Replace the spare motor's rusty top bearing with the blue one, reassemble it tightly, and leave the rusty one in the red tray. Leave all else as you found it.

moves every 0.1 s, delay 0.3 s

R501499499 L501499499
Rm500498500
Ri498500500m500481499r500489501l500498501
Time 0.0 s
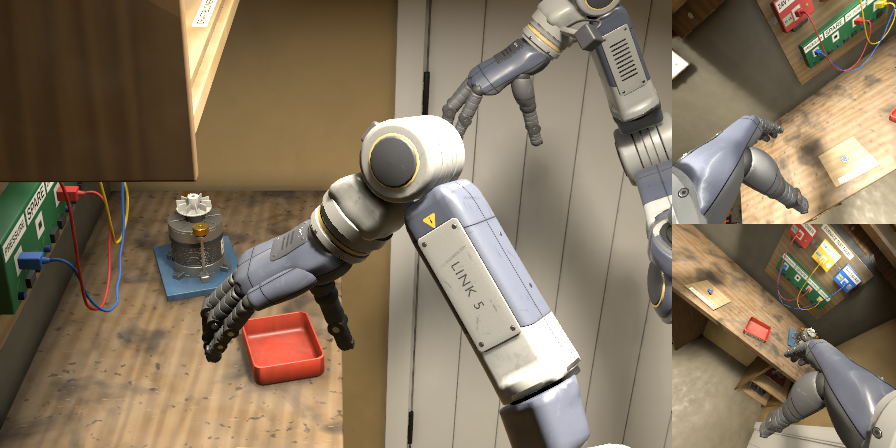C529 R552629546500600500400500495096t515488623i521606624m504606625r487607622l472604602e615642566 L484628430500600509600501493096t515512623i521394624m504394625r487393622l472396602e545630376

Ri496500500m500456485r500458494l502476507
Ri495500500m502444462r502436467l506446496
Rm502457456r503447447l507438468
Ri498500500m502480467r502475452l504460454
Rm501495486
Rm500499493l501500485
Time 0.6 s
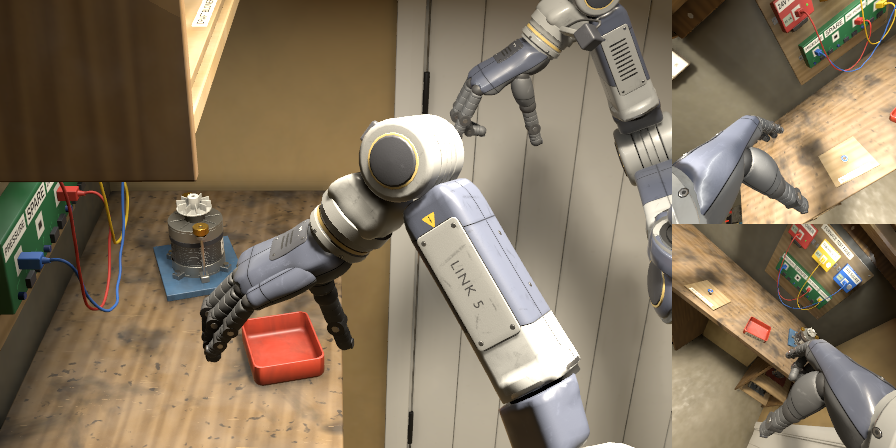C529 R552629546500600500400500495074t515488623i516605624m505548592r489544593l477552599e615642566 L484628430500600509600501493096t515512623i521394624m504394625r487393622l472396602e545630376

Rt500501500i499499500m500500495r500500498l501500494
R501503499501501501500t500509501i499491501l501500496 L501500494500499500500
R501509499501503503500t500512501i500489501 L499500487500498500500
R501520499502506505500t500515501i500485501 L496499476500495500500
R500531500503509508500t500513500i500487500 L493499463500492500500
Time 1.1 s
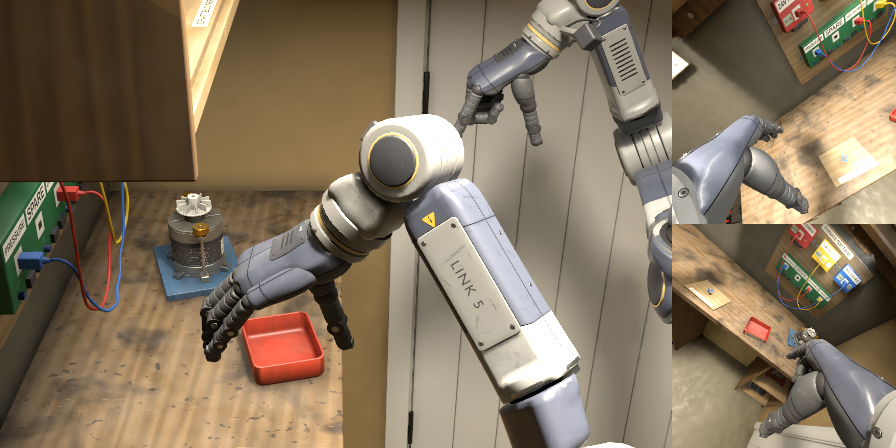C529 R552629546500600500400500495068t515490623i515602625m506543574r490540567l479539561e615643566 L484628430500600509600501493096t515512623i521394624m504394625r487393622l472396602e545630376

R500539500504511510500t500513500i500487500e519543498 L492500454500490500500
R500542500504512511500t500513500i500488500e522547494 L493500450500490500500
R499543500504513511500t500513500i500488500e517554491 L494499449500490501500
R499544500504513511500t500506500i500493500r500500499e504562486 L495499449500489501500
R499544500504512511500t502526495i503475494m500500498r500500497l500500498e494569479 L497500450500489500500
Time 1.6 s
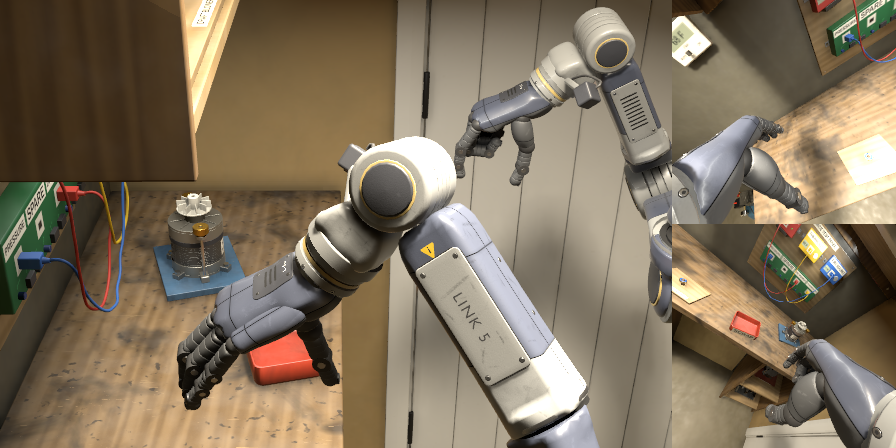C529 R551645547487599506401487510039t515509624i515583625m506543574r490540567l479539560e621657566 L480629413499600509600500506096t515512623i521394624m504394625r487393622l472396602e546631369

R498542500504512511500t500502500i500498500m500500501r500501500l501500500e486574469 L499500451500490500500
R499540500504512510500i499500500m500500501l500500501e488572458 L501500452500491500500
R500538499503511509500t499491502i498510503r500500501l500500501e498565448 L503500455500491500500
R500536500503511509500i499504501e503560438 L505499458500491500500
R500531500503509508500e497553430 L505499464500492500500
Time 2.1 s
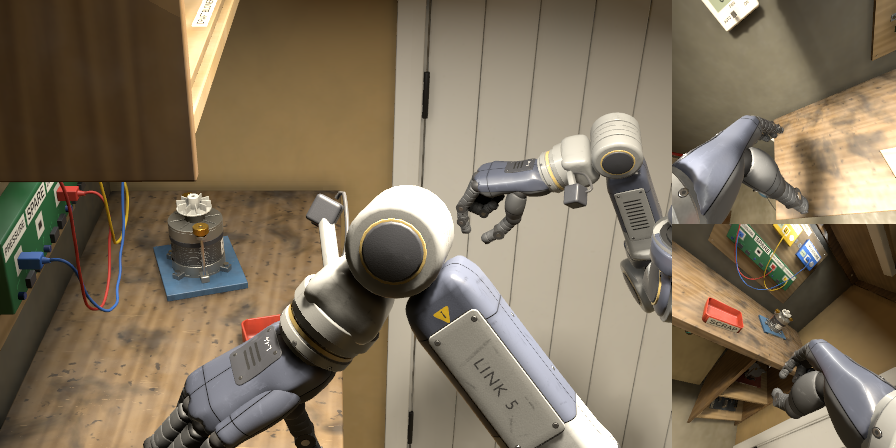C529 R549668548470593519411465530011t516528623i516565624m506543574r490540565l479539559e623691556 L478628386497600509597501525096t515512623i521394624m504394625r487393622l472396602e550632356

R500525500503507506500e489543428 L505499469500493500500e504505491
R500515500502505503500 L504500472499494500500e502506494
L503500482
L502499494500499500500
hold
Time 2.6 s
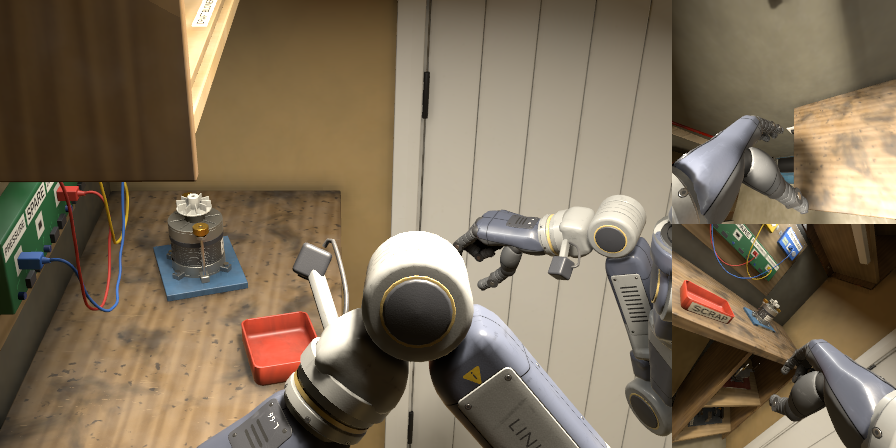C529 R548685548461587529423451542021t515521624i515572626m506543574r490540566l478539560e620722521 L479628365496600508592501539096t515512623i521394624m504394625r487393622l472396602e555633347

hold
hold
hold
hold
L502499500
R502499500
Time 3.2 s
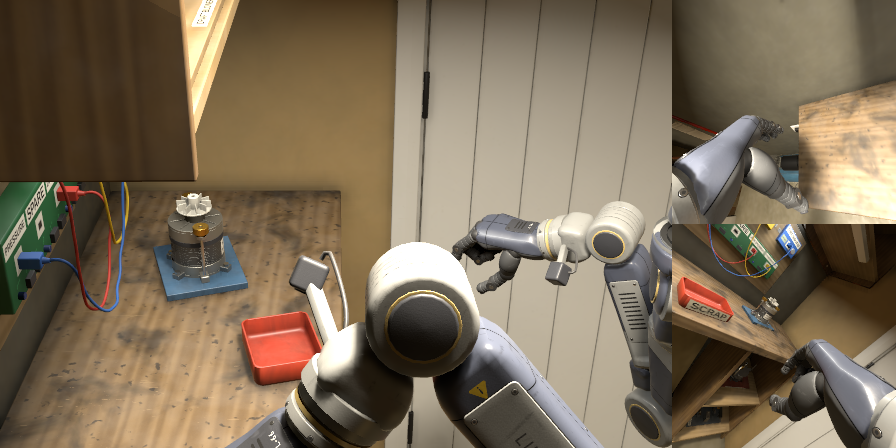C529 R548685548461587530424451542021t515521624i515572626m506543574r490540566l478539560e619724517 L479628362496600508591501541096t515512623i521394624m504394625r487393622l472396602e555633346

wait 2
R501500500
R501499500 L501498500
R501495500e499496498 L502495500e500496500
R501489500e499490497 L502489500e500490500
R501484500e499485498 L501484500e500484500
R501479500e500480502 L501479500e500480501
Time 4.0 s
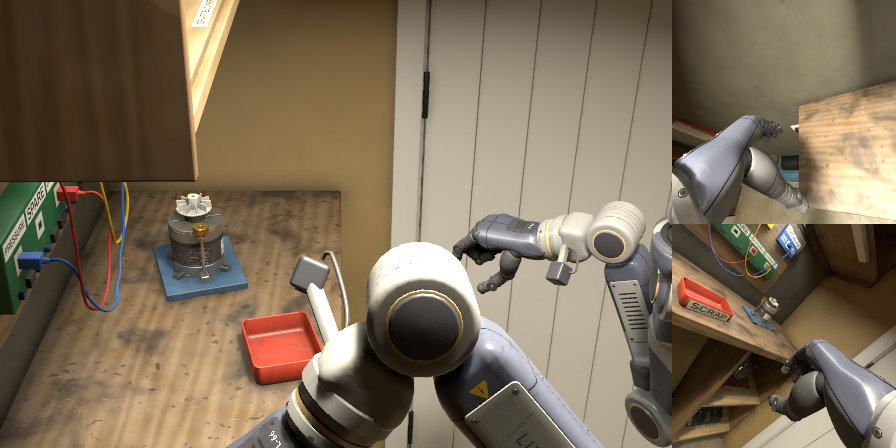C529 R548685548461587530424451542021t515521624i515572626m506543574r490540566l478539560e619723517 L479628362496600508591501541096t515512623i521394624m504394625r487393622l472396602e555633346

R501475500e500476508 L501475500e499476502
R501472500e500474513 L502472500e499474503
R501475500e500476507 L502475500e500477502
R501479500e500479499 L501478501e500479500
R501480500e500481497 L501480500e500480500
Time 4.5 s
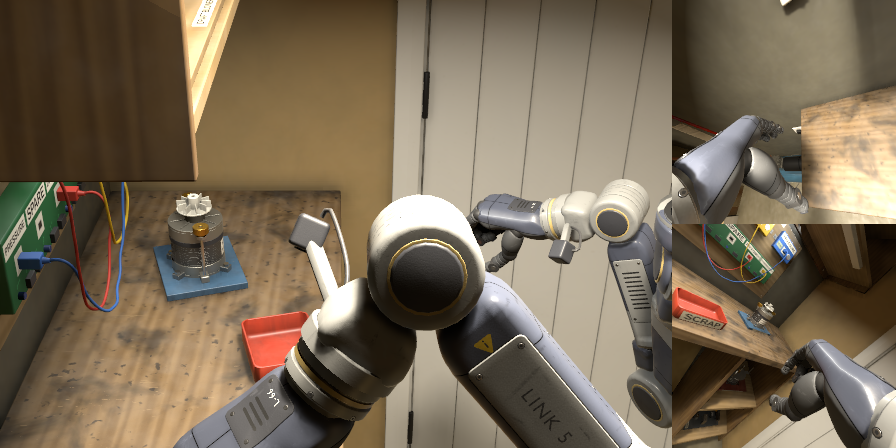C529 R548674548461587530424451542021t515521624i515572626m506543574r490540566l478539560e619711521 L479617362496600508591501541096t515512623i521394624m504394625r487393622l472396602e555621347

R501479500e500480499 L501479499e500479500
R501478500e500479500 L501478500e500479501
R502478500e500479500 L502478500e499479501
R502478500e500479500 L502478500e499479501
R501479500e500480499 L501479500e500479500
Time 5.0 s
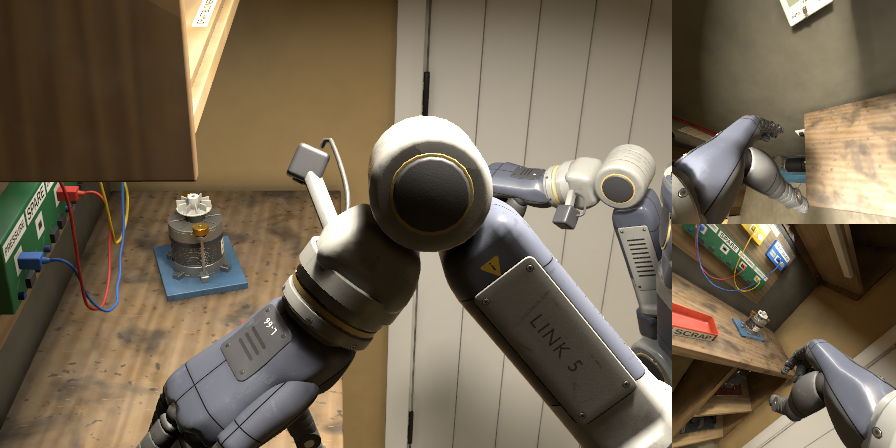C529 R548662548461587530424451542021t515521624i515572626m506543574r490540566l478539560e619699521 L479605362496600508591501541096t515512623i521394624m504394625r487393622l472396602e555609347

R501478500e500479501 L501478500e500478501
R501479500e500480499 L501479500e500480500
R501478500e500479500 L502478500e499479501
R501478500e499479499 L502478500e500479501
R501478500e499479500 L501477500e500478501
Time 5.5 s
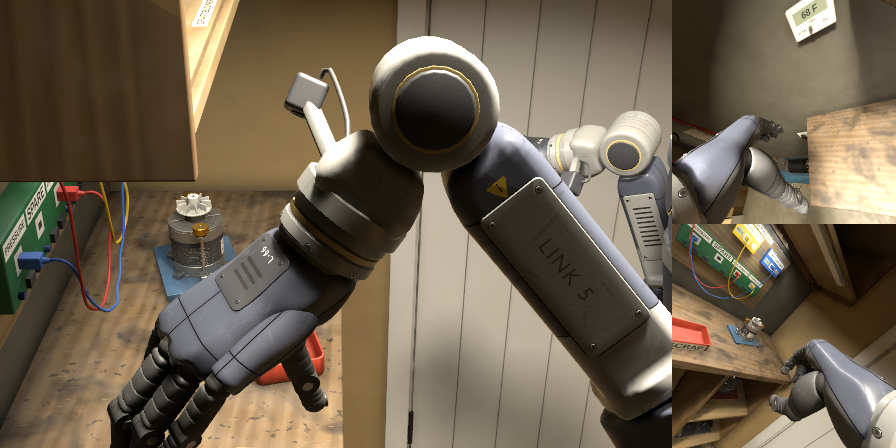C529 R548651548461587530424451542021t515521624i515572626m506543574r490540566l478539560e619690521 L479594362496600508591501541096t515512623i521394624m504394625r487393622l472396602e555600347

R501480500e500481496 L501480500e500480500
R501484500e500484486 L501484500e500484498
R502490500e499490487 L502490499e500490498
Re499497495
hold
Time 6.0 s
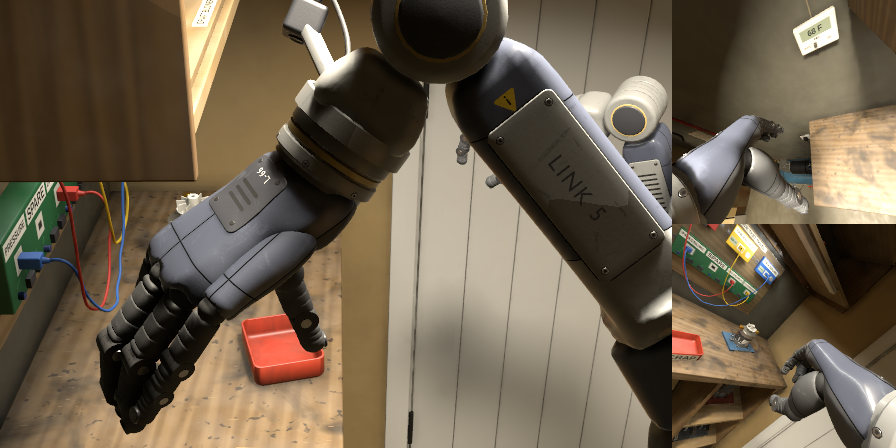C529 R548639548461587530424451542021t515521624i515572626m506543574r490540566l478539560e619677518 L479582363496600508591501541096t515512623i521394624m504394625r487393622l472396602e555587346

L501499501
hold
R501499500
hold
Le494505506
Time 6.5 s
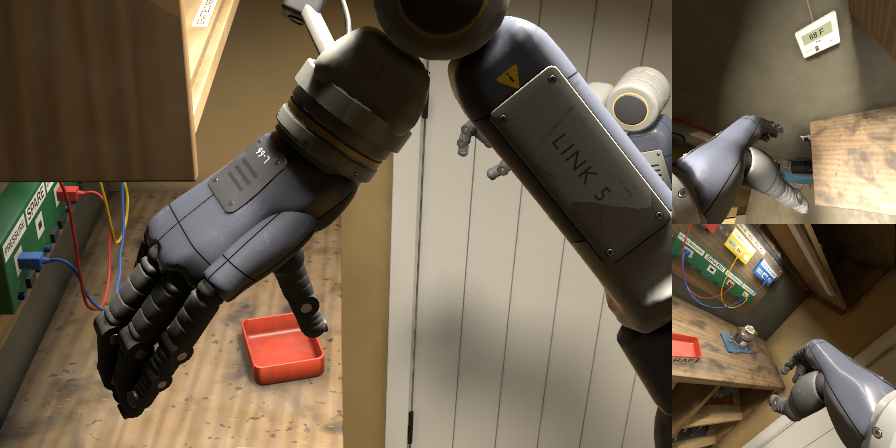C529 R548637548461587530424451542021t515521624i515572626m506543574r490540566l478539560e619676516 L480581362496600508591501541096t515512623i521394624m504394625r487393622l472396602e555586346

Le489509511
Le488511513
Le488511515
Le489510515
hold
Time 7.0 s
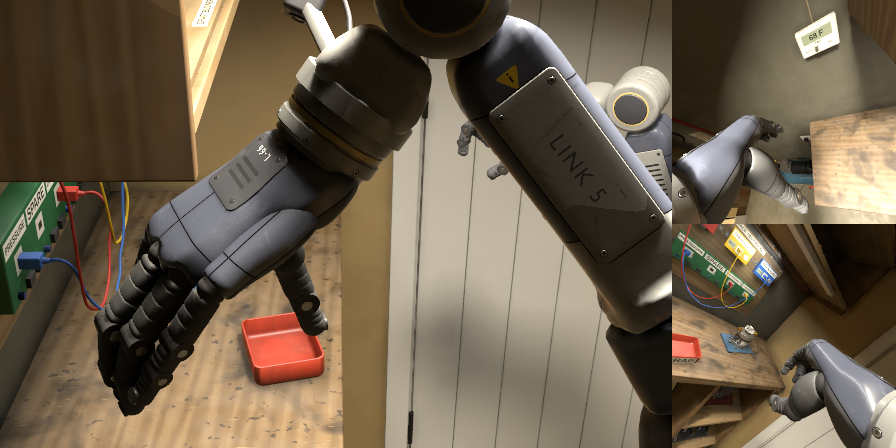C529 R548637548461587530424451542021t515521624i515572626m506543574r490540566l478539560e619676517 L480580362496600508591501541096t515512623i521394624m504394625r487393622l472396602e552589349

hold
hold
B500499501
B501494505
B503484513
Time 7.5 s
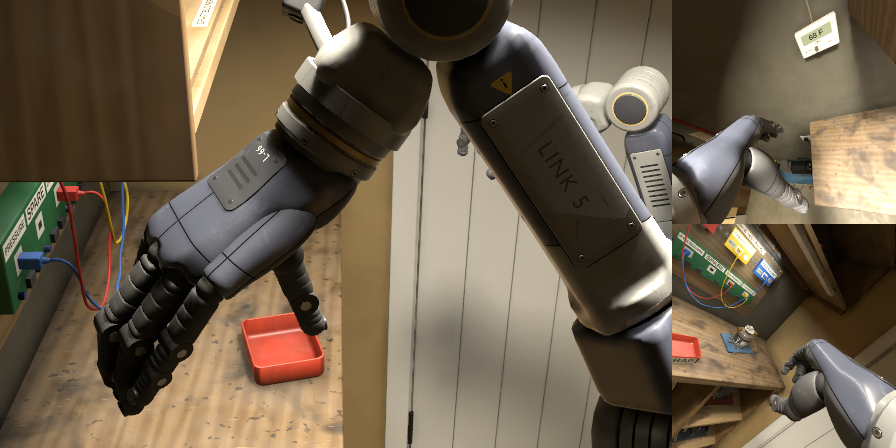C529 R548637548461587530424451542021t515521624i515572626m506543574r490540566l478539560e619676517 L480581362496600508591501541096t515512623i521394624m504394625r487393622l472396602e549592353

B505472523
B507461532
B508453538
B510447543
B511442548
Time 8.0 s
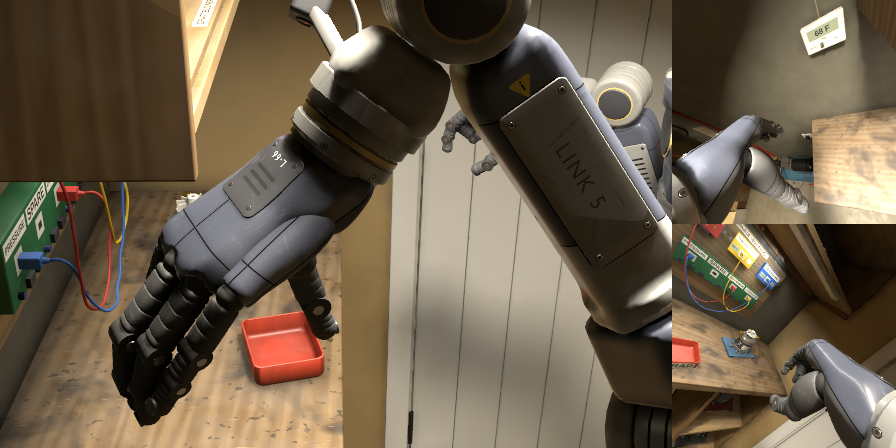C529 R539637552459587528421451537021t515521624i515572626m506543574r490540566l478539560e611676527 L482581362495600508588501547096t515512623i521394624m504394625r487393622l472396602e553592359

B512439551
B513439551
B513440550
B511443547
B509449542
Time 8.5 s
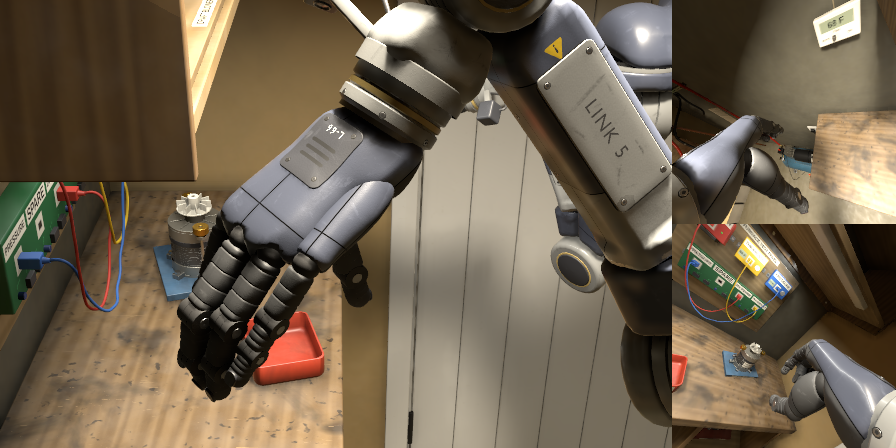C529 R514637564455587520416451524021t515521624i515572626m506543574r490540566l478539560e593676547 L489580368494600507580501561096t515512623i521394624m504394625r487393622l472396602e558592373

B508456536
R503498498500500501500 B507465530
B505475522
B502486512
R503498498
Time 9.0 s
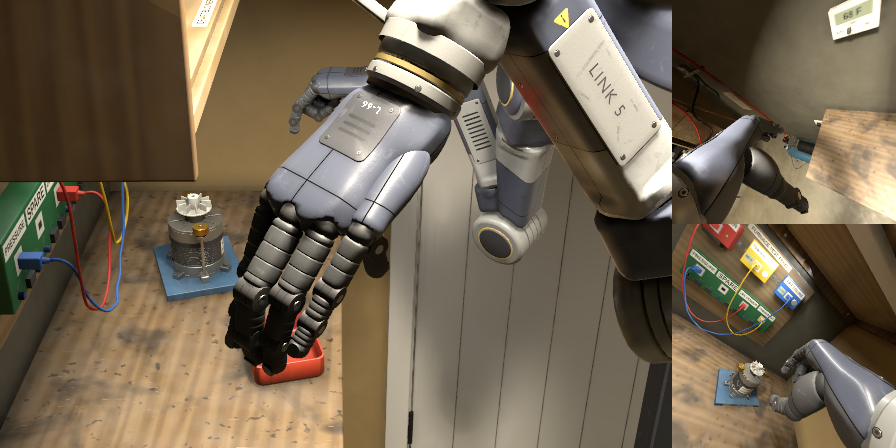C529 R487638572453587513413451510021t515521624i515572626m506543574r490540566l478539560e566676568 L494580374493600506569501573096t515512623i521394624m504394625r487393622l472396602e562592390

hold
hold
hold
hold
R495505503499501500500e497503491
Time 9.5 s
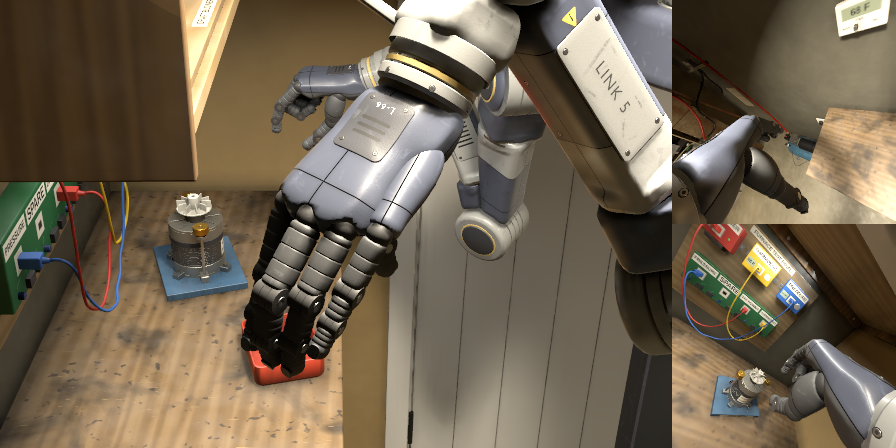C529 R483637571452587511413451507021t515521624i515572626m506543574r490540566l478539560e560676571 L496580374493600506566501575096t515512623i521394624m504394625r487393622l472396602e563592394

R491510504499503499500e496506480
R483518505498506498500e495509470
R475526507497508498500e497508468
R469531508497509496500e497504483
R466530510497509494500
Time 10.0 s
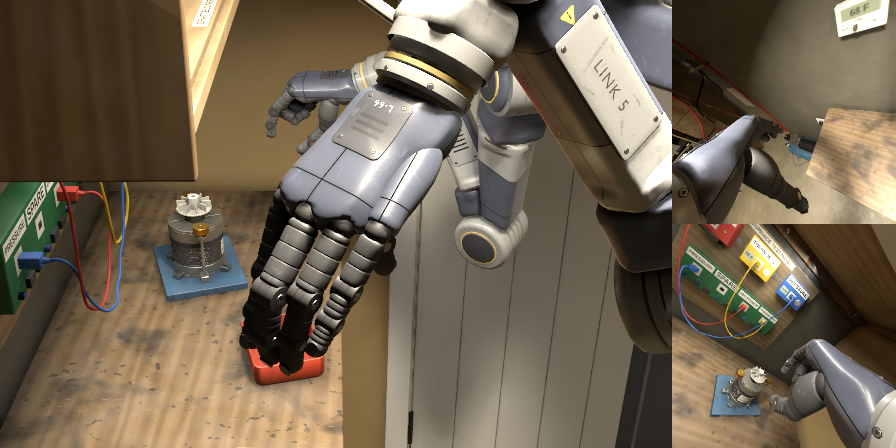C529 R479640573453587512413452511021t515521624i515572626m506543574r490540566l478539560e559677567 L495580375493600505567501575096t515512623i521394624m504394625r487393622l472396602e563592394

R462526512496508492500
R460522514495507489500
R461516513495505487500
R463510512495503486500
R467505511495502486500
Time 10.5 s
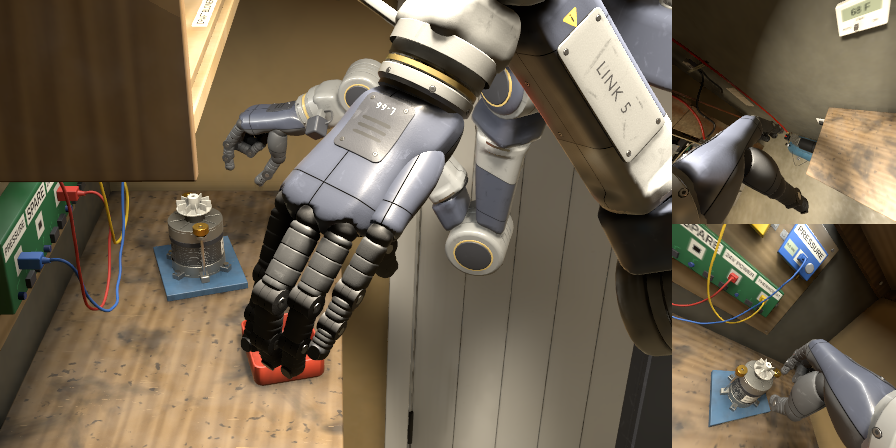C529 R461656578466593511411464527021t515521624i515572626m506543574r490540566l478539560e554678564 L495580374493600506566501575096t515512623i521394624m504394625r487393622l472396602e563592394

R471503509495501487500
R480501506496500490500
R488500504498500494500
hold
R500498501500500500500
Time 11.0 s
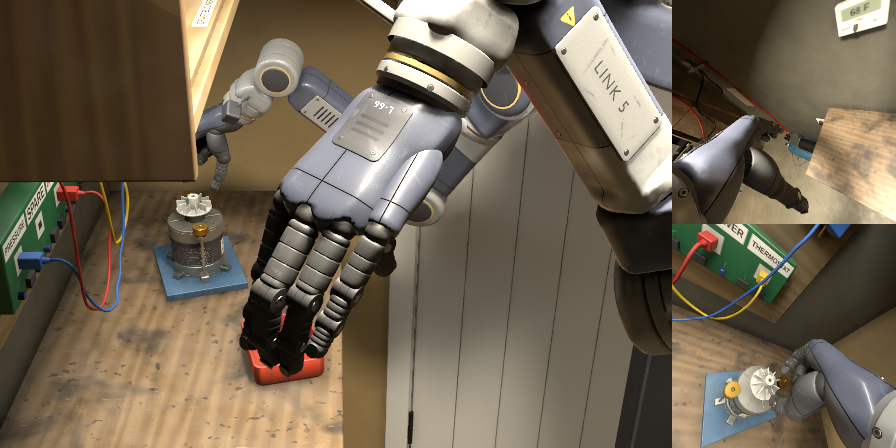C529 R442662584493600502406493533021t515521624i515572626m506543574r490540566l478539560e529663581 L495580374493600506566501575096t515512623i521394624m504394625r487393622l472396602e563592394

hold
R502499500
R502500499
R502503495
R502506491
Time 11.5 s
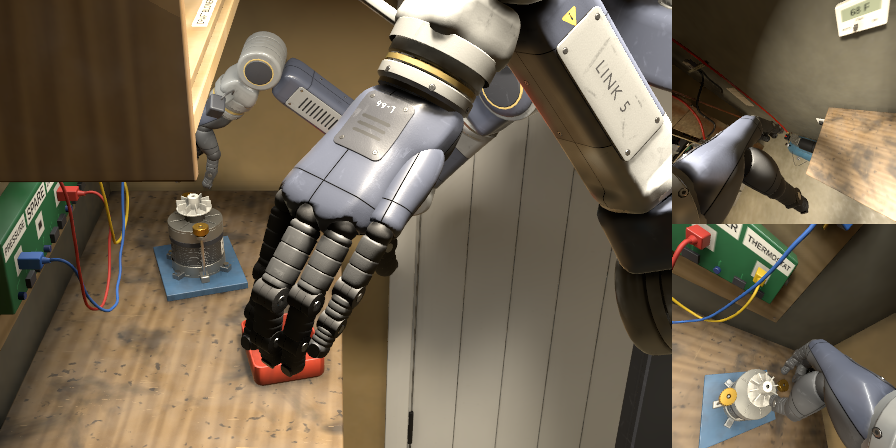C529 R441661585495600502406495534021t515521624i515572626m506543574r490540566l478539560e527662582 L495580374493600506566501575096t515512623i521394624m504394625r487393622l472396602e563592394

R502510492
R501513497
R501509500
R502504500t500506500i500495500
R501502500i500494500
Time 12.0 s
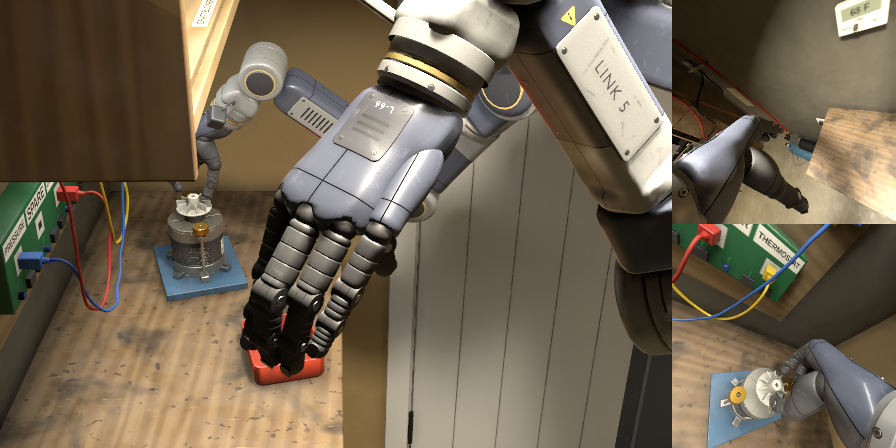C529 R441666582495600502406495534021t515521624i515572626m506543574r490540566l478539560e529664580 L495580374493600506566501575096t515512623i521394624m504394625r487393622l472396602e563592394

Rt500506500i500494500
Rt500505500i500494500
Rt500505500i500494500
Rt500505500i500494500
Rt500505500i501493500
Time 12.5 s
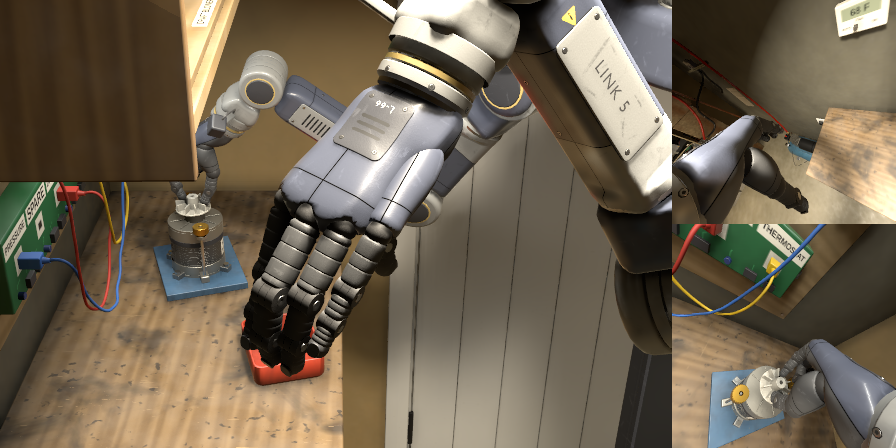C529 R441668582495600502406495534013t515527625i515566626m506543574r490540566l478539560e530665579 L495580374493600506566501575096t515512623i521394624m504394625r487393622l472396602e563592394

Rt500506499i501492499
Rt500507499i500497499
Rt500508499i500498499
hold
Rt500507499
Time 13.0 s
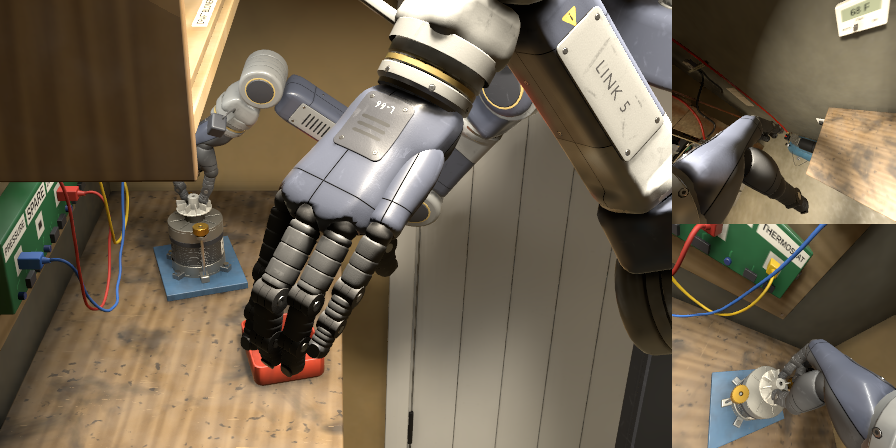C529 R441667582495600502406495534007t515530625i515561626m506543574r490540566l478539560e530665579 L495580374493600506566501575096t515512623i521394624m504394625r487393622l472396602e563592394

Rt500508499
hold
Rt501512496i502487496m500500499
Rt503529488i505470487m500500497r500501498l501500498
Rt506543475i509456474r500500497
Rt507546471i510454469m500500497l501501497
Rt507547471i509454469m500500497r500500497
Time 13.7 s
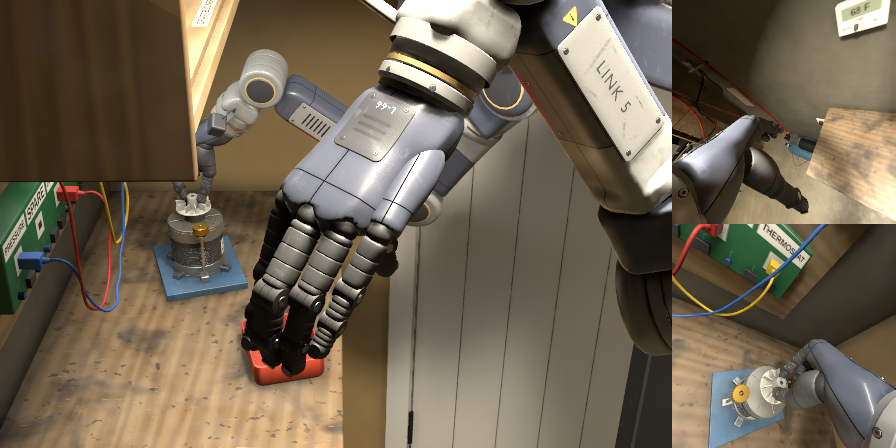C529 R441667582495600502406495534004t515534625i515563626m506544575r490540566l478539560e530665579 L495580374493600506566501575096t515512623i521394624m504394625r487393622l472396602e563592394

Rm500500497r500500497l501500497
R501500501t508545472i510453470m500500497l500500498
Rm500500497r500500497l500500498
Rm500500497l500500498
hold
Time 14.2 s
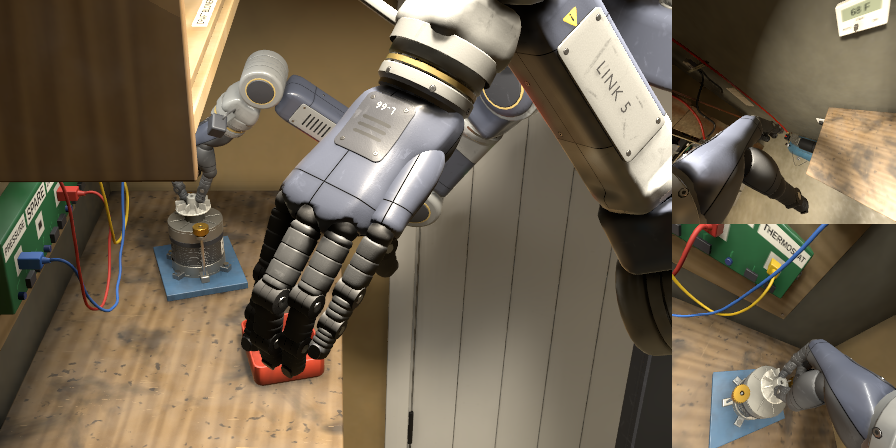C529 R441667581495600502406495534002t514536624i516563626m506544570r490540562l479540556e530665579 L495580374493600506566501575096t515512623i521394624m504394625r487393622l472396602e563592394

R501499501m500500497r500501497l500501498
R501497501
R500495501t508542475i510454472m500500497l500501498
R500492501t507535482i508460480m500501498r500501499
R501489501t507539478i509457476l500501499
R501487501t508543474i510454472m500501499r500501499
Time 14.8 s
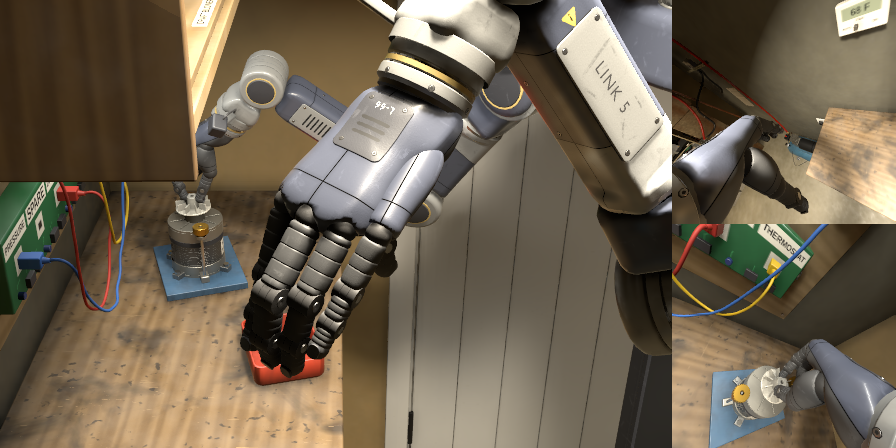C529 R441667581495600502406495534002t514536624i516563626m506544565r490541557l478541552e530665579 L495581374493600506566501575096t515512623i521394624m504394625r487393622l472396602e563592394

R502489500t508545472i511453469r499502499e495493506
R501491500t507542475i510454472
R501492500t506535482i509460479m500500499r499501499l500501499
R501493499t504528487i506467485m500501498r500501498
R501492500t503522491i505473489r500501499
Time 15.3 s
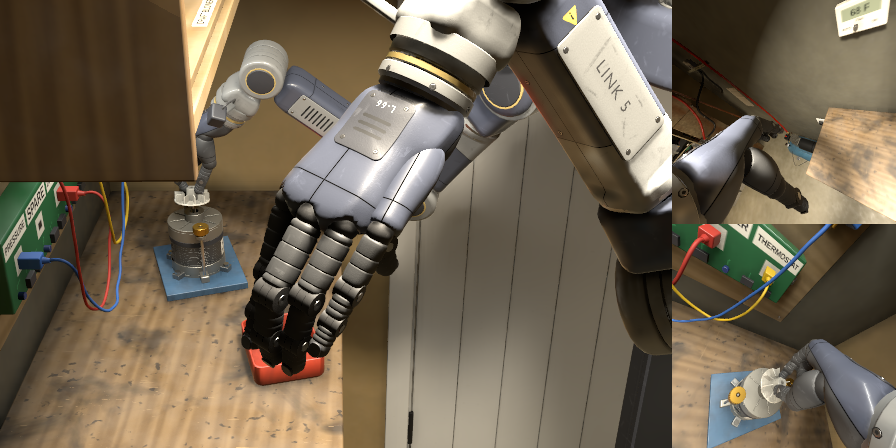C529 R441663582495600502406495534002t515537624i515562626m506545562r490543556l478542551e528663582 L495580374493600506566501575096t515512623i521394624m504394625r487393622l472396602e563592394

R501494500m500501500
Ri504474490m500499501
hold
hold
hold
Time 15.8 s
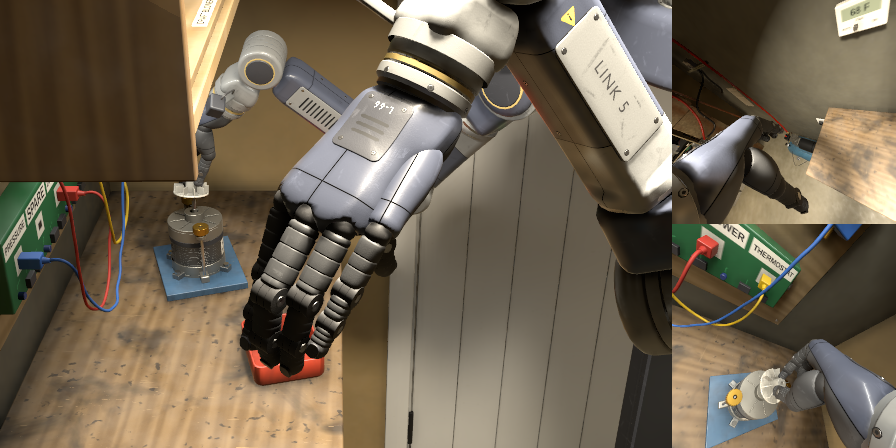C529 R441660582495600502406495534003t515535625i516561626m506546561r490544555l478543550e527661582 L495580374493600506566501575096t515512623i521394624m504394625r487393622l472396602e563592394

hold
R502499500t504524491m500500501r500500501l501499501
hold
hold
Rt505525490i501475489
hold
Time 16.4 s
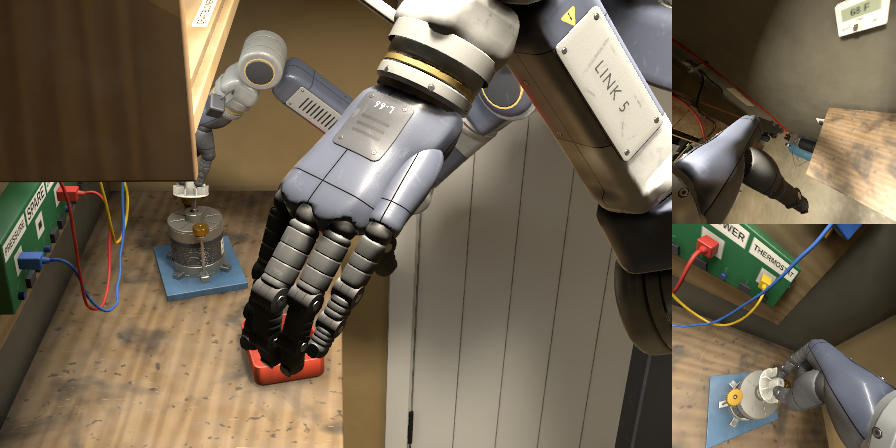C529 R441660582495600502406495534003t515535625i519560627m506545562r490544555l478542550e527661582 L495580374493600506566501575096t515512623i521394624m504394625r487393622l472396602e563592394

R502498499t505524491i501477490
R503494494t504521492i502480492
R504491487t504519493i502482493
R507493472t503518494i500482493
R511497456t503517494i502483494
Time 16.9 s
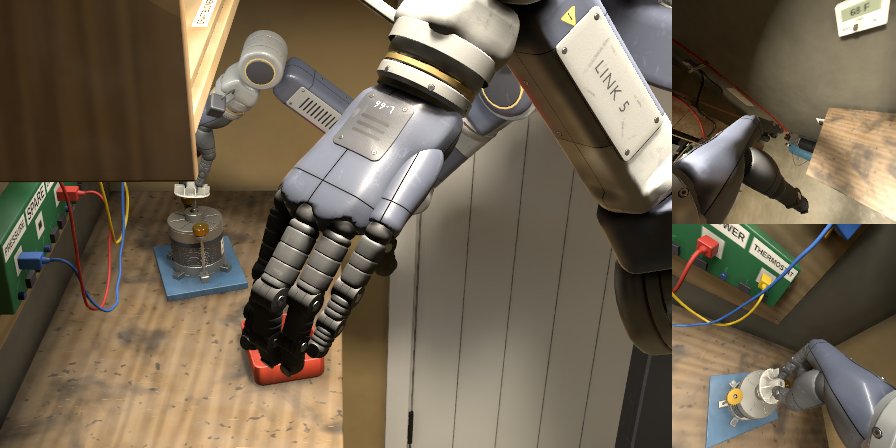C529 R442660582495600502406495534003t516535625i517560626m506545563r490544556l478542551e527661582 L495580374493600506566501575096t515512623i521394624m504394625r487393622l472396602e563592394

R513501448i502484494e493505486
R513507448t502518494i503483494e495506485
R511520456t501520493i503481493
R509534465t501522492i503479492
R506545479t501523491i504478491
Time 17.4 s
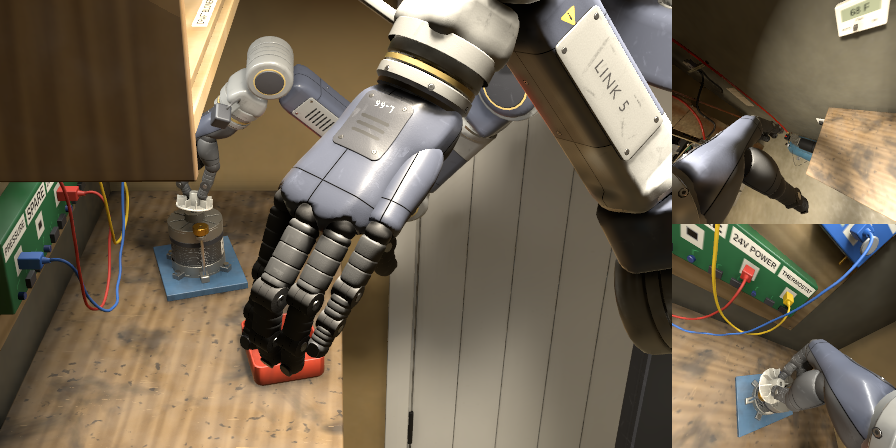C529 R445658564495600502406495534003t518534625i515560626m506545563r490544556l478542551e524662577 L495580374493600505566501575096t515512623i521394624m504394625r487393622l472396602e563592394

R503551491
R502553498i504477491e533517488
R501550500t502524491i504476490
R501538501t502526490i504475490
R501524501
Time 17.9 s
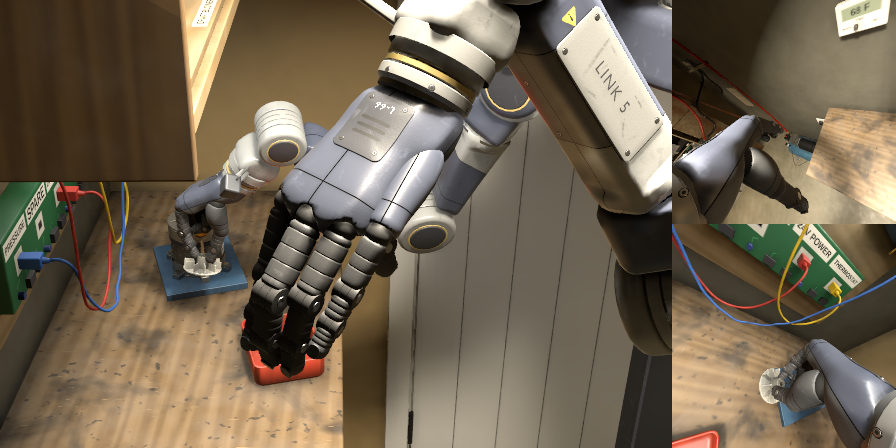C529 R449681548495600502406495534003t517535625i516560626m506545563r490544556l478542551e537674567 L495580374493600506566501575096t515512623i521394624m504394625r487393622l472396602e563592394

R501512501
R501505500
R501503501i501474488
R501504501t502519493i500479491
R501503501t501507498i500493498
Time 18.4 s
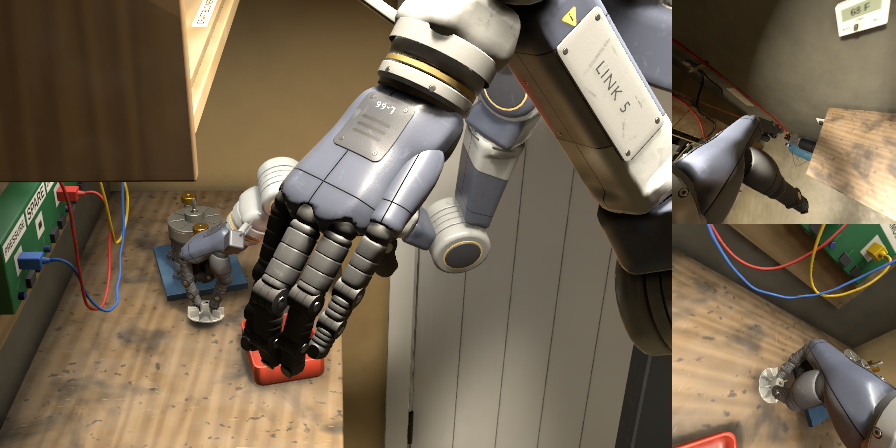C529 R449695548495600502406495534003t517535625i519560627m506545563r490544556l478542551e544677563 L495580374493600506566501575096t515512623i521394624m504394625r487393622l472396602e563592394

R501502502t501499500i501501500
Rt501498500i503502500
R501499502t500497500i501503500
Rt500496500i501503500
R501497500t499493499i499505499m500499505r500498503l500498504
